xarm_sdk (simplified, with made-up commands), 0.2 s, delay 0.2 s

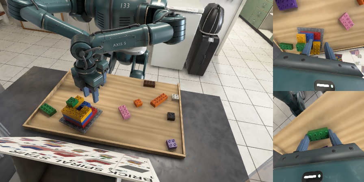R 304 -20 28, -1 0 -100, 26 97 0, 63. L 514 54 119, 0 0 -100, 34 94 1, 41. Base. Camera 872 296 549, -71 -13 -69, -25 96 8
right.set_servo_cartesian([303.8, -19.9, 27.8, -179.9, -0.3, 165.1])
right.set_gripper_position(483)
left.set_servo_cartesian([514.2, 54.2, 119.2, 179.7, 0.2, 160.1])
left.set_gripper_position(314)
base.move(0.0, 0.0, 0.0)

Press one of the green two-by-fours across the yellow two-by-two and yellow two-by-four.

right.set_servo_cartesian([306.6, -19.2, 37.8, -179.9, -0.3, 164.1])
right.set_gripper_position(379)
left.set_servo_cartesian([465.2, 145.4, 95.7, 179.7, -0.5, 146.7])
